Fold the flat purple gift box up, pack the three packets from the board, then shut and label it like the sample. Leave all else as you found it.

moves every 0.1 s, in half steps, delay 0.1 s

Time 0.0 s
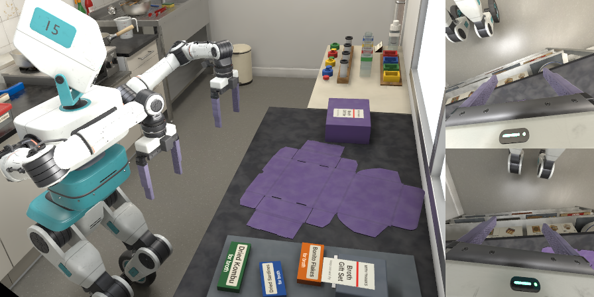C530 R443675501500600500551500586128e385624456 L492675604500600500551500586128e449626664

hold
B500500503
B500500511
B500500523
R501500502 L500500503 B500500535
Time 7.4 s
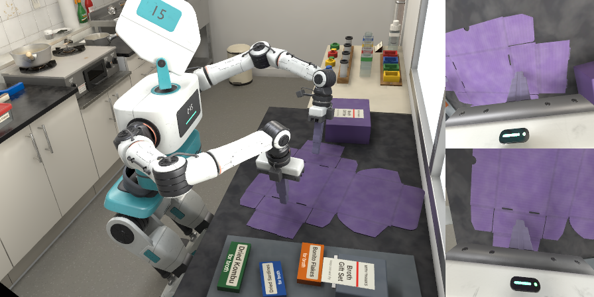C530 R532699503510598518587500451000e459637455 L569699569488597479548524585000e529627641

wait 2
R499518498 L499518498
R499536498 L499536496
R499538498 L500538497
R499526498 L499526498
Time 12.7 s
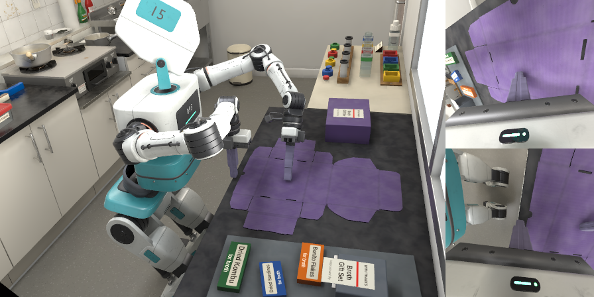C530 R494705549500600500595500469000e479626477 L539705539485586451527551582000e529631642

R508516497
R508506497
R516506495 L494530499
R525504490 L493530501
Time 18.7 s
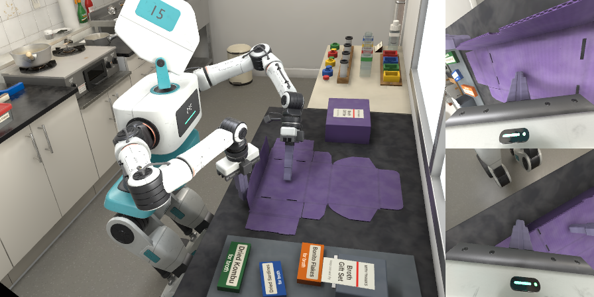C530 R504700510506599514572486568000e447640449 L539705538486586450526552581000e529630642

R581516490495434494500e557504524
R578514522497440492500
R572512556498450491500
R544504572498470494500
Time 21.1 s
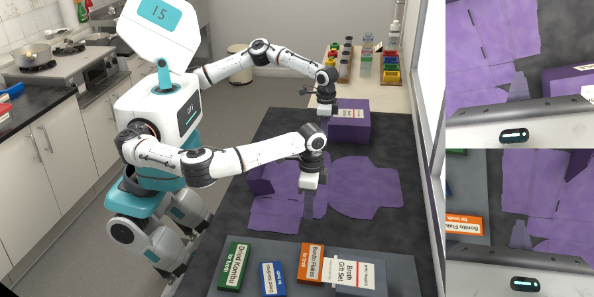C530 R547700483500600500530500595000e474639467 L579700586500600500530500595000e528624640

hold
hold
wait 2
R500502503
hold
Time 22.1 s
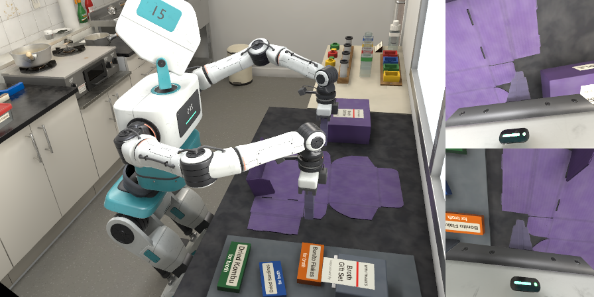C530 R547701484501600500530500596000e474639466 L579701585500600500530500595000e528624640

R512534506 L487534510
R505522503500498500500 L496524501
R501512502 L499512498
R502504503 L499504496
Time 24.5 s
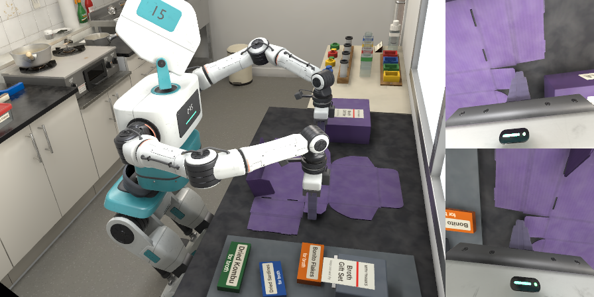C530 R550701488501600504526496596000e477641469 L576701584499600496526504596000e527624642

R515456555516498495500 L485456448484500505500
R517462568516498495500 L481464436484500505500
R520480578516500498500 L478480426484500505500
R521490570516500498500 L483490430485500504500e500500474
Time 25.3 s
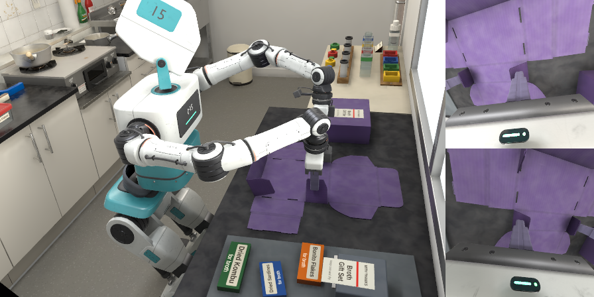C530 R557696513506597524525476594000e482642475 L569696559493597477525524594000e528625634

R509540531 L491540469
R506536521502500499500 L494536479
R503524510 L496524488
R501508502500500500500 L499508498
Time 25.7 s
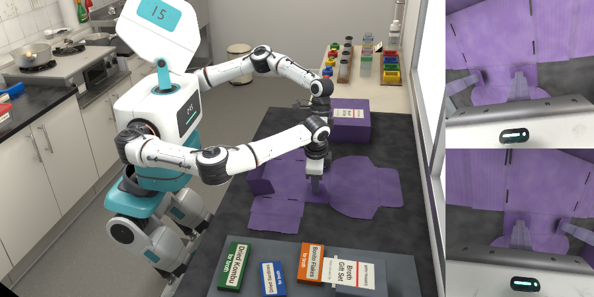C530 R559703518507597525525474593000e483646476 L568703554494597475525525593000e529629632

R496478488496500501500 L503478513503500500500e496484501
R491452472492500503500 L509452528507500499500e490468503
R487434454485500504500 L513434543515500496500
R485432445481500505500 L515432555518500494500
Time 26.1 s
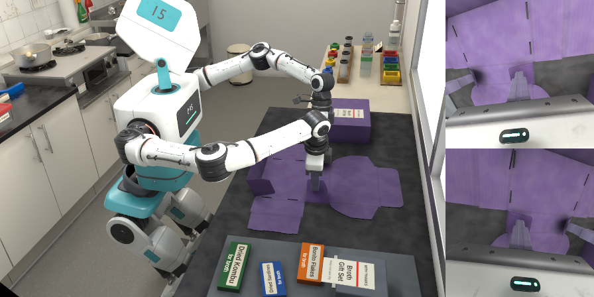C530 R557694512505598519525480595000e483640477 L570694559495598481526520595000e527624632

R484434444478500507500 L513434549510500497500
R489442447477500503540 L505438532497500500500
R515462473476502486540 L472448494484500492500e485468552
R539482498476502473540e490474497 L444458460476502486500e478462563
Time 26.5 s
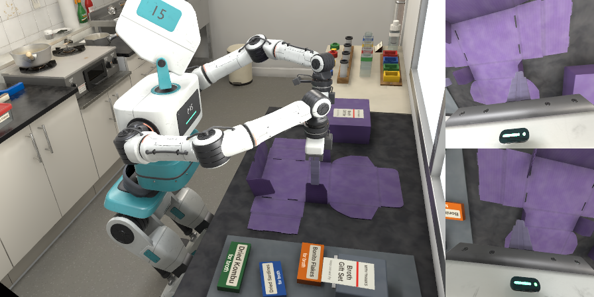C530 R556683503507600502526496596000e482632478 L569681565499598480526520594000e525617639

R531492507484500480540 L453476466483502491500
R512498503494500492530 L482492486493500498500
hold
hold
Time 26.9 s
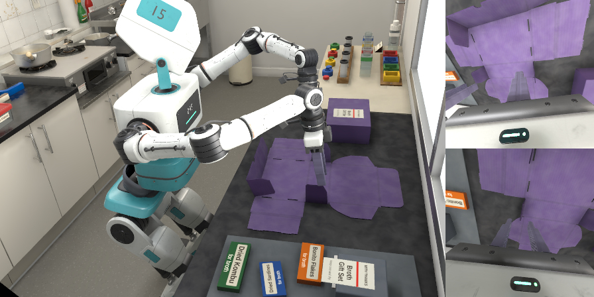C530 R560682503517598495526501597045e481630478 L563678560503596472528526593000e523614644

hold
hold
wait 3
R497500500
hold
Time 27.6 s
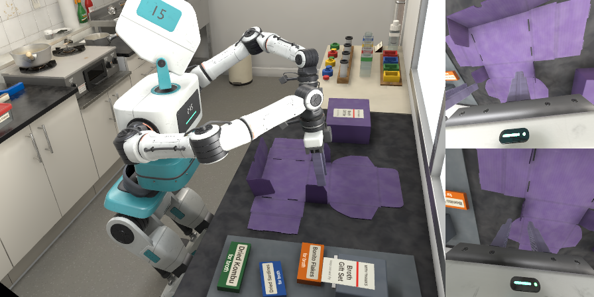C530 R560682503516599495526500597045e481630478 L563678560503596472528526593000e523614644

hold
hold
R500518500 L473526465486502495500
R500536500 L444552429474506490500
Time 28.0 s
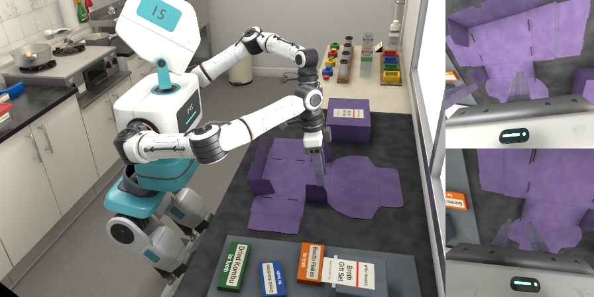C530 R560683503517598495526500597045e481630478 L561680557504595469529529591000e523615645

R502542499 L432562416467506487500e504514518
R502538499 L432560416467506487500e504510505
R500536500 L433558418467506487500e507510489
R500532500 L436558421469506489500e507506474
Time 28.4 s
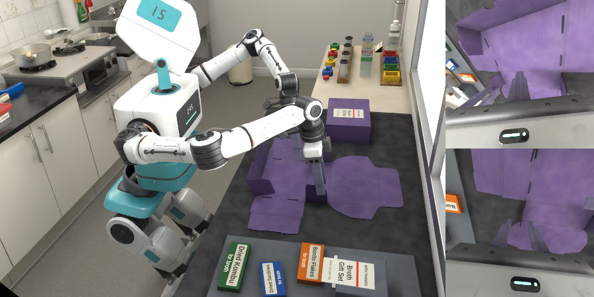C530 R560692503516599495526500597045e481634476 L547693539511584447536546581000e524617646

R500520500 L448554439477506493500e505504468
R500508500502500499479 L465550462486504498500e504502466
R501500504 L485540484494502499500
R502498509500500500468 L496526498
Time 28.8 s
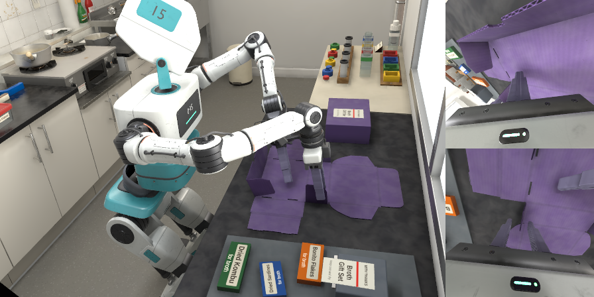C530 R560694503517598496526500597045e481635475 L539703530512577438540554574000e525618640

R504498512 L499522506
R505500509 L501528507
R502502506
L501526507504500502500
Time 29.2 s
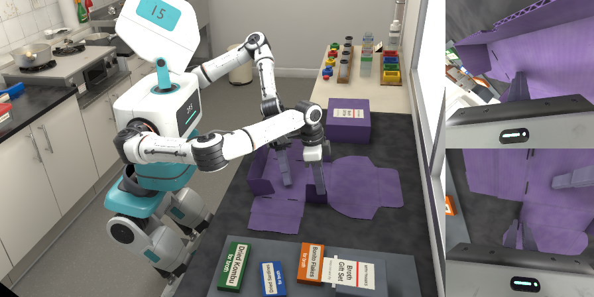C530 R561694506517598495526500597013e482635477 L539704530513576436541555573000e525618639

hold
hold
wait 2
R504502499
hold
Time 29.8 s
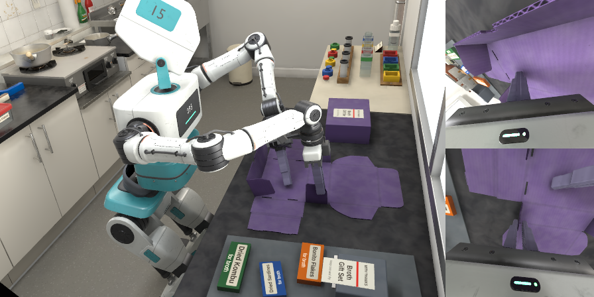C530 R561694506517598495526500597013e482635477 L539704530512575435541556572000e525618640

hold
hold
R502502499500500500496
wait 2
R502500499
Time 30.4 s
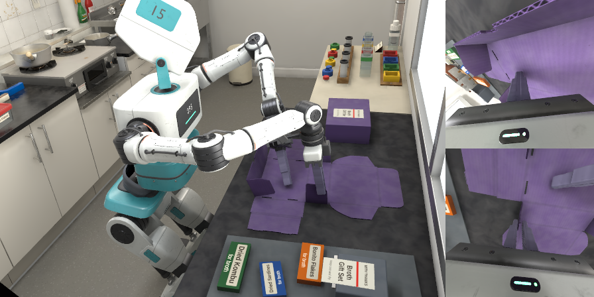C530 R561694506517598495526500597008e482635477 L539704530512575435541556572000e525618640

R502500499500500500497
hold
hold
hold
R497498500499500498497
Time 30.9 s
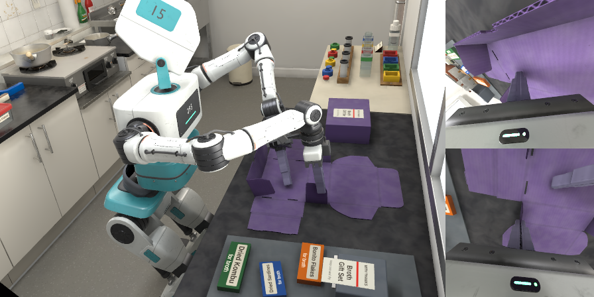C530 R561694506517598496526500597002e482635477 L539704530512575435541556572000e525618640

R491492502498500497500
R478486504498500494500
R466480509499500493505
R454476513498498494500
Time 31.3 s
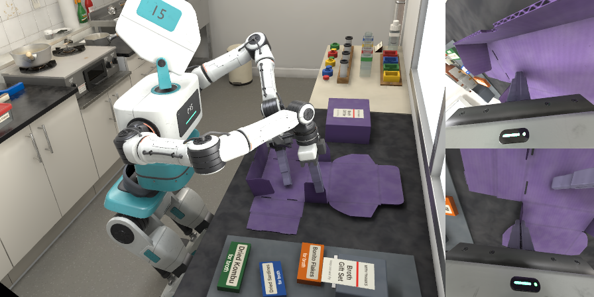C530 R558692506526596492528500596002e477634471 L538704530512575435541556572000e525618640

R448478521499496496500
R440486524499496496500
R437496527499494496505
R440508524499494493500
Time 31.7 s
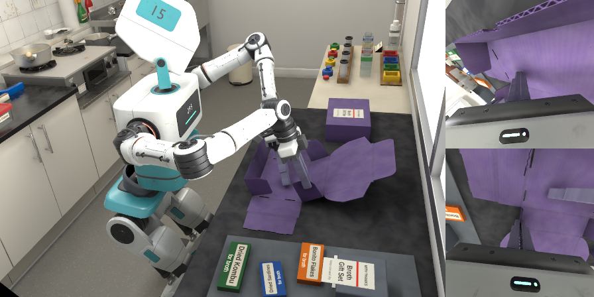C530 R548689508536593489528501596003e470632464 L537704530511575435541556572000e525619640

R443522522501494494500
R448532521499494496500
R455540520498494497500
R464544516499496498500
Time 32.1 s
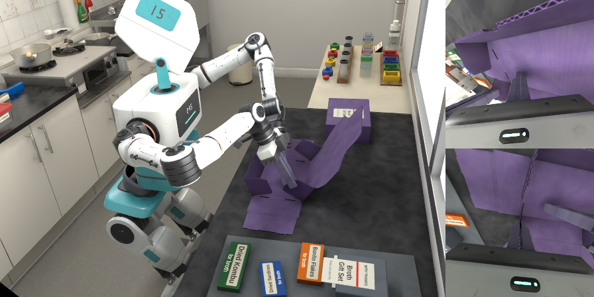C530 R538692511546588487528500596003e464633459 L537704530511575435541556572000e525619640

R471546512500496500500
R485548510502496509500
R502550503505496519500
R520552500508496527500
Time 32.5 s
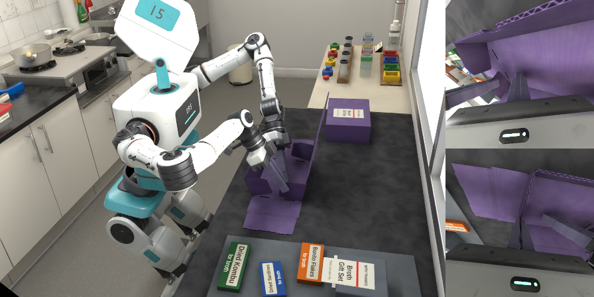C530 R535696512545589488527500596003e463636458 L538704530512575435541556572000e525619640

R526556495507498528500
R525556493507498522500
R518554491504500515500
R514552492
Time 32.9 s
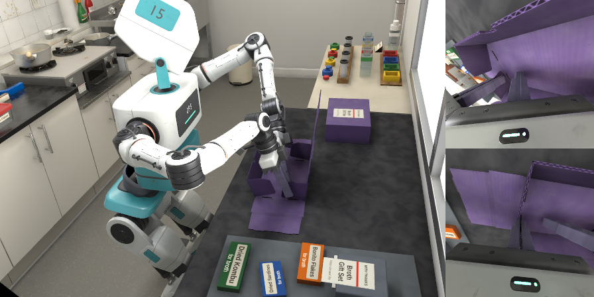C530 R538702512533594491525500597003e468638461 L539704530513575435541556572000e525618640

R509552493502502506500e508516504
R507546492e504508502
Re504510502
R507536492
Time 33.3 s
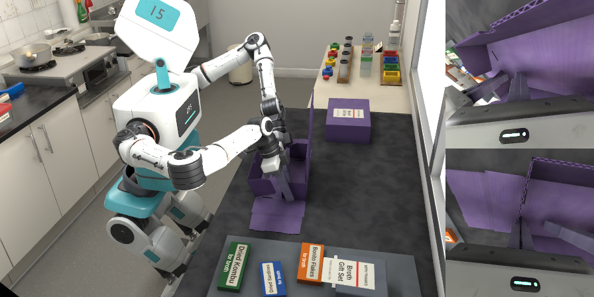C530 R538705512532594492526500597003e468638461 L539704530513575435541555572000e525619640

hold
hold
L499494506
L498464514511498504500
L494444551525494506500e479460529
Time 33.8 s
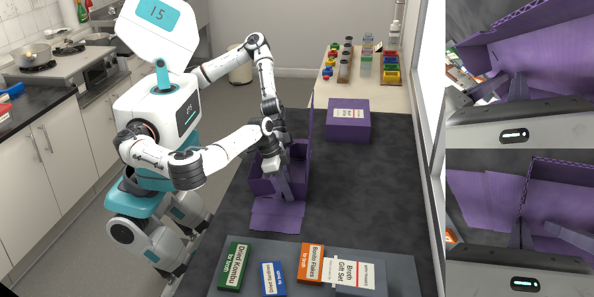C530 R538705512532595492526500597003e468638461 L538702531512577437540554574000e524617641

L488440591539492510500e468448537
L480446617548490513500
L476452625551490516500
R504536492501500504500 L469456626547490514500
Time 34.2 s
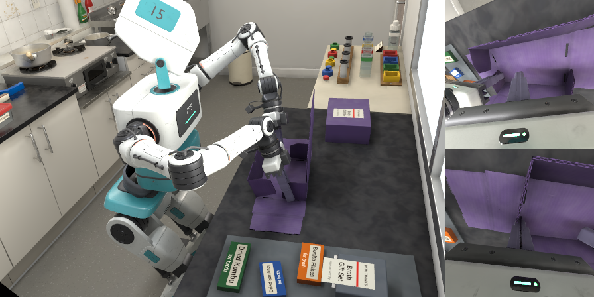C530 R539705512532594492526500597003e468638461 L535689551510592461532534589000e517607650

L461462625540492515500e464466538
L443478618527494515500e463478560
L430498605515498513500e468498579
L438532587507500512500e481518573
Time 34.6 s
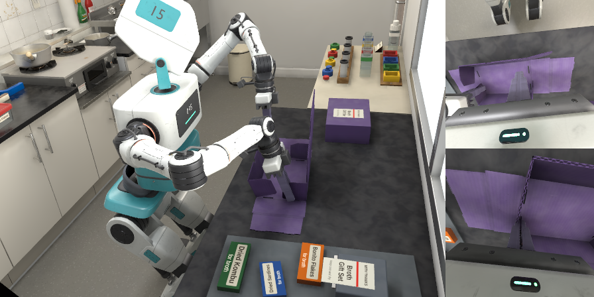C530 R539705512532595492526500597003e468638461 L523682577502599484525515596000e510603663

L458562566505500509500e495528555
L492588539503500508500e513534523
R502534493 L524594514
L556564504
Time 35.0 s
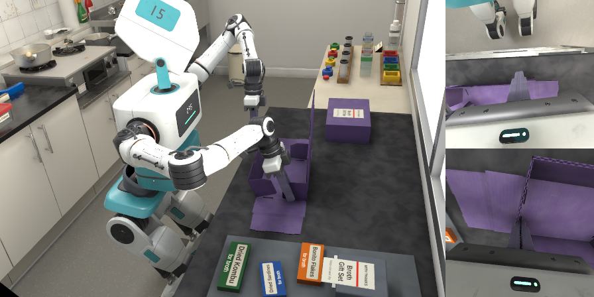C530 R539705512532595492526500597003e468638461 L517696589497599486524514596000e512610670

L577526501
L582510484
L574516465e528504448
L557514440
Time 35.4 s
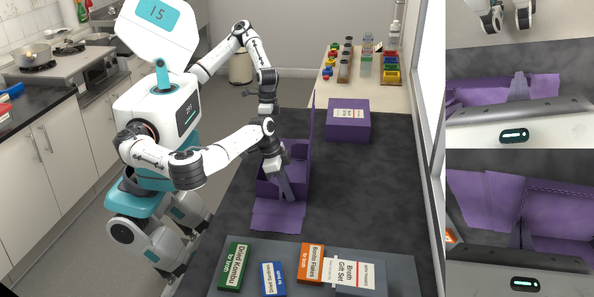C530 R539705512532595492526500597003e468638461 L531700587496599486524515596000e517613664

L531510423
L500500416
L474500421
L458502439e498480448
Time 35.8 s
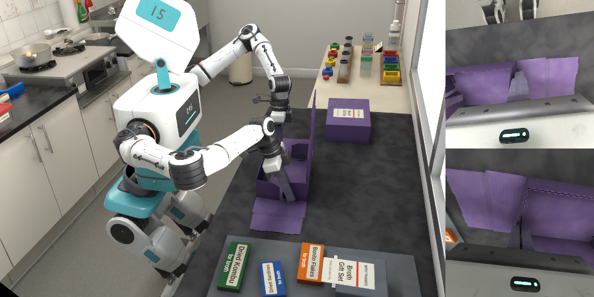C530 R539705512532595492526500597003e468638461 L535702571496599487524514596000e521613648

L454502460e493478465
L470502481e495488484
L496502495e500500503
L529502518
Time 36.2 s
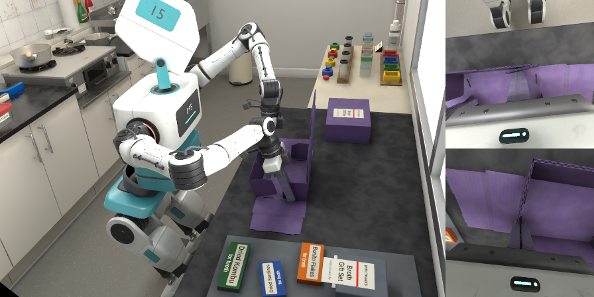C530 R539705512532595492526500597003e468638461 L527702564497599486524514596000e520610643

L553502535
L552504553
L536502566
L512496574e480500569
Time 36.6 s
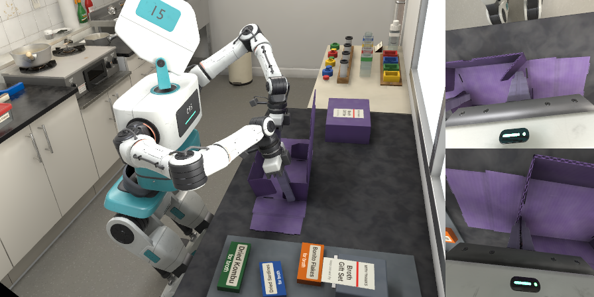C530 R539705512532595492526500597003e468638461 L536702573496599486524515596000e520614654

L497484571501500494500
L506448541495500474500
L527416505491500453540
L537416476492498441540
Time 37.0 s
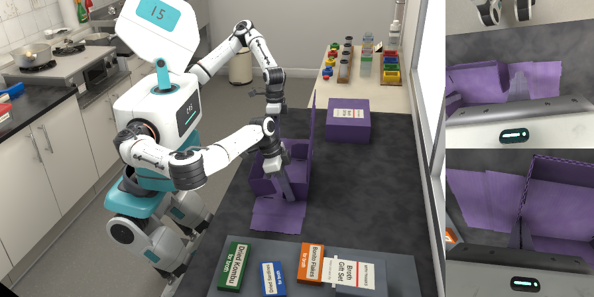C530 R539705512532595492526500597003e468638461 L537693585510598483526514596000e511608668

L540438464495494432540
L540466454499490430540e484444428
L536486446502490435529e500454393
L525496460501494459500e503474416
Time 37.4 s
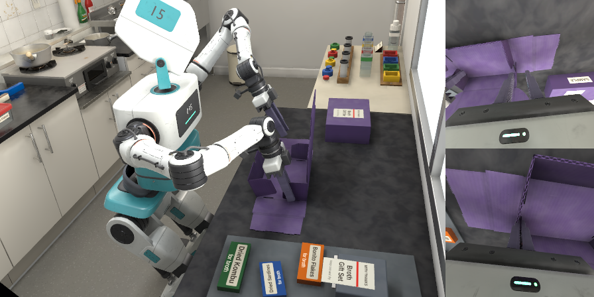C530 R539705512531595492526500597003e468638461 L545681577557580482526503597049e507596654

L510500484e501492469
hold
hold
hold
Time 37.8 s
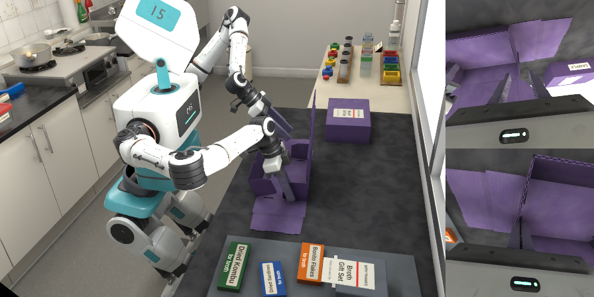C530 R539705512532595492526500597003e468638461 L546681574567573484524500597050e507595650

hold
L505504496
L508506497
hold
hold
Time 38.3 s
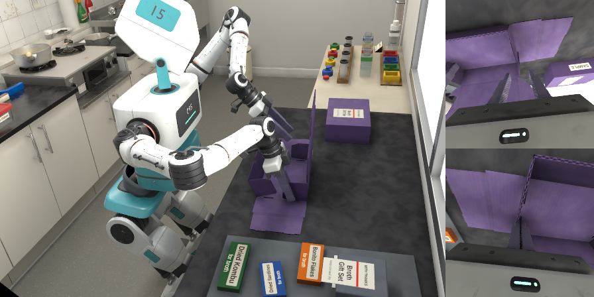C530 R539705512532595492526500597003e468638461 L547681573566573484524500597050e507595650

hold
L508526501497500490500
L514550502494502479500
L510562500496502485500
L503558498499502496476e527526463
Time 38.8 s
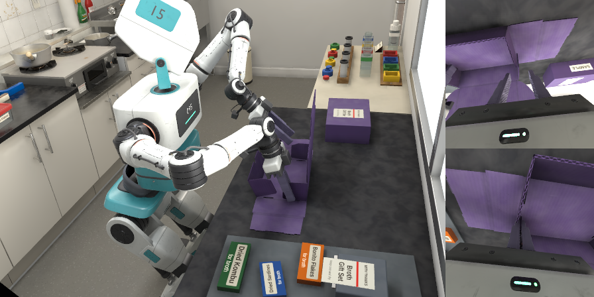C530 R539705512532595492526500597003e468638461 L548688574573566481525500597050e512599644

L499542493
L499522486500500500463
L500510484
L501504489
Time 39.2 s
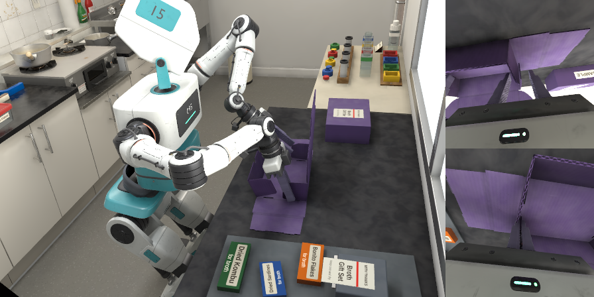C530 R539705512532595492526500597003e468638461 L548695572573565481525500597031e515602639

L501502494
hold
hold
hold
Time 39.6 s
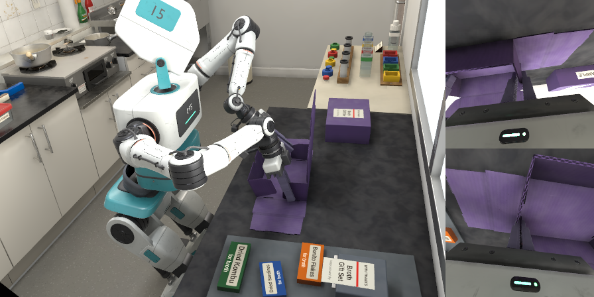C530 R539705512532595492526500597003e468638461 L548695571573565481525500597013e515602638

hold
hold
L503504498501500502496
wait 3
L504502499500500500497
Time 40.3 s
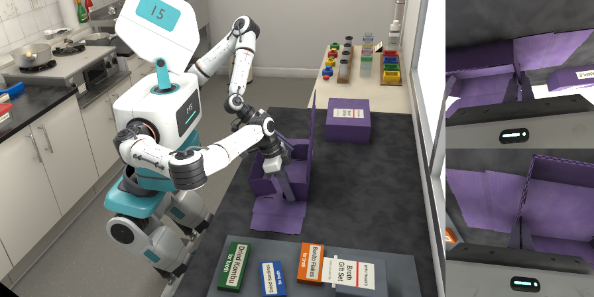C530 R539705512532595492526500597003e468638461 L548695571573566481525500597008e515602638

hold
L503502498500500500497
hold
L508508497500500503500
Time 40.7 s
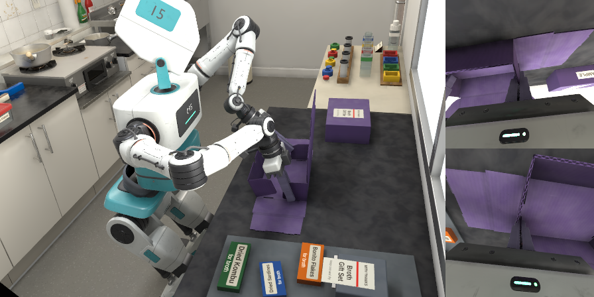C530 R539705512532595492526500597003e468638461 L548695571573566481525500597002e515602638

L516520495501500507505
L525530493503500510500
L529542492505498516500e525534509
L533552494506496518500e529544508
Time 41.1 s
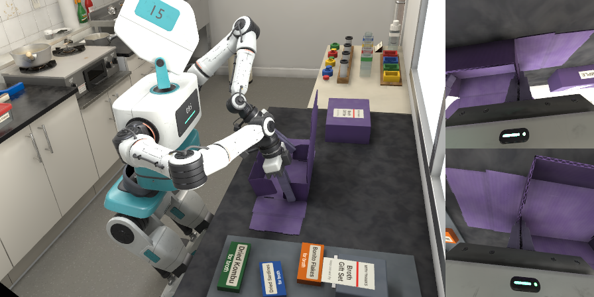C530 R539705512532594491528500596003e469638462 L550696570571567480527501596003e517604641

L535562496506496518500e530546502
L525554496505494509500e531550494
L516556498e531548491
L510550500
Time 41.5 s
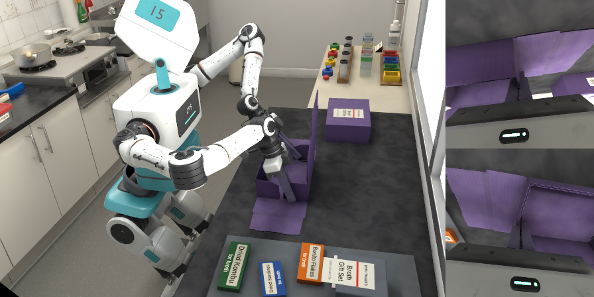C530 R539705511532594491527500596003e468638461 L555703569565574482527500596003e522612643

hold
hold
R500518500
R500504500501498504513
R500502500
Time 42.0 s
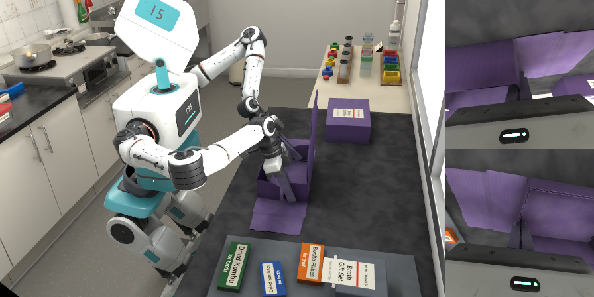C530 R539705511532594491527500596003e468638461 L555704569566573482526500597003e522613643

hold
L504536502
R503496498
R502456496500500500500
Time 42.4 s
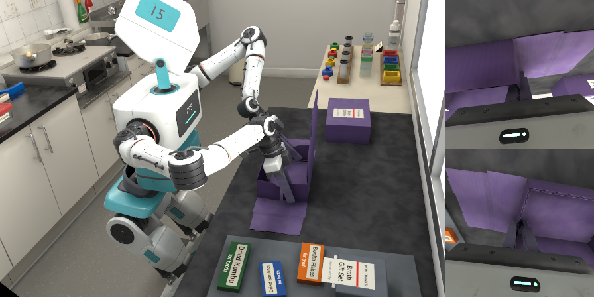C530 R539704511531595492526500596016e468638461 L555704569566573482526500597003e522613643

R497416492499500498500
R486406478500500500500
R475422459502502506500
R456464428505502516500
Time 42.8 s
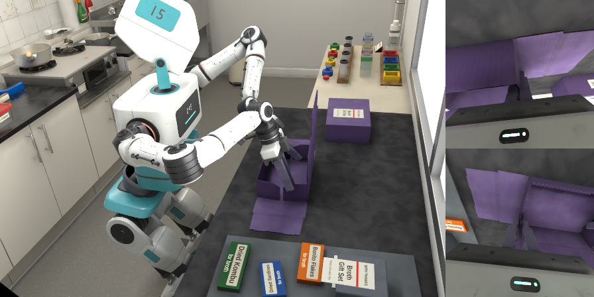C530 R536687508531595492526500596016e463631459 L555704569566573482526500597003e522613643

R442506403507500525495
R445540391508500529500
R456558392508500529500e455526472
R466572395507500528500
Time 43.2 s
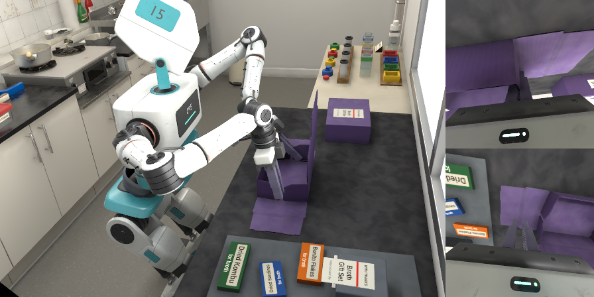C530 R525689487514599497527499596016e451635451 L555704569566573482526500597003e522613643

R473572404506500523500
R486548440501500514497
R498518478
R504504499498500501497
